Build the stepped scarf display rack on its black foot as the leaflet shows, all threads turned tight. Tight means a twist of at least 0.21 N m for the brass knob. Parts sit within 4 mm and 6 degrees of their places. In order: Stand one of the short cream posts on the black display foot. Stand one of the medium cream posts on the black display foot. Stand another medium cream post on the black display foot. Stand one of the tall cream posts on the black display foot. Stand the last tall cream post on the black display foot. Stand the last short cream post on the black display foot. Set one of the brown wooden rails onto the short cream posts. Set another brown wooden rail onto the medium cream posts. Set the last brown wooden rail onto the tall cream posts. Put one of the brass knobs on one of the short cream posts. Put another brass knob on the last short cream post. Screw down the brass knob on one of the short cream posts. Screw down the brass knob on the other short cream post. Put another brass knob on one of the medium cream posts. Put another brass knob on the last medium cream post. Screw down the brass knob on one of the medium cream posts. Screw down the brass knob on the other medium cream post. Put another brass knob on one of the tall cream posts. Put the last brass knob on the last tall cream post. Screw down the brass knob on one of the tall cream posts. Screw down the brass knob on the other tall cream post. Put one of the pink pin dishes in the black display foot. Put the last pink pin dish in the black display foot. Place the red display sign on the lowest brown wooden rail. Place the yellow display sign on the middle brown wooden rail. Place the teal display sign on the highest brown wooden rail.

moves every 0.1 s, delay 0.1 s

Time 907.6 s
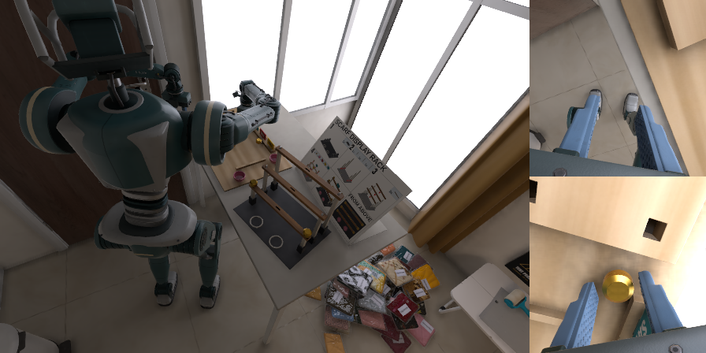C548 R494713531499600500554500584041e515641461 L419685501501600500599499484036e348618478

hold
R499500500500500500460
hold
hold
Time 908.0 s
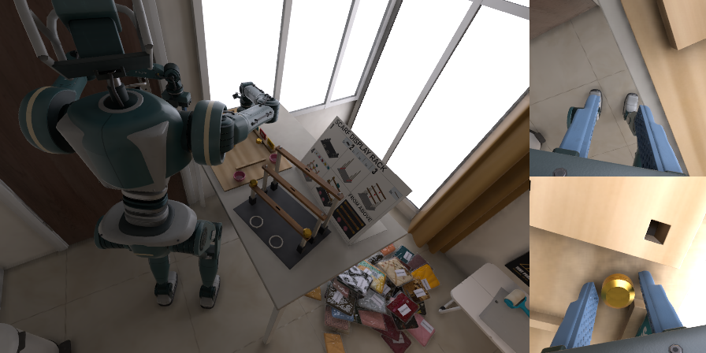C548 R493715531499600500554500584040e514640461 L419685501501600500599499484036e348618478

hold
hold
hold
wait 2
R500484500
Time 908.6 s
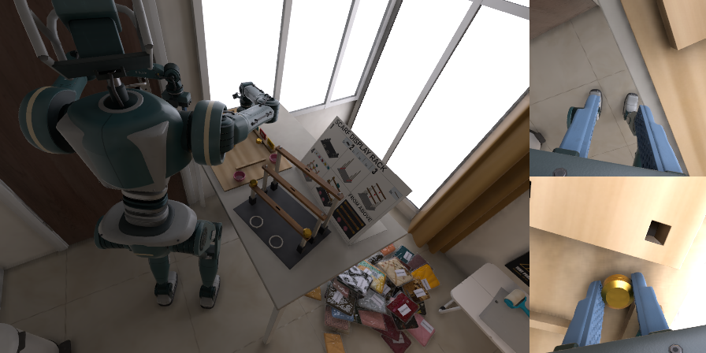C548 R493715531499600500554500584028e514640461 L419685501501600500599499484036e348618478

R501467500
R501455501
R500453500
R500450500
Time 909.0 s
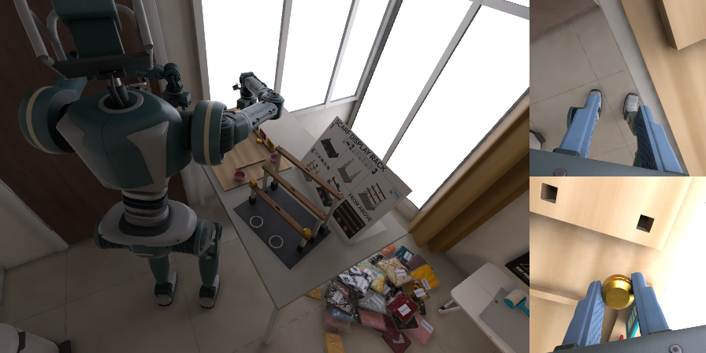C548 R493700531499600501554500584028e517635461 L419685501501600500599499484036e348618478

R500450500
R500458500e503478501
R500471499e501484502
R500485500
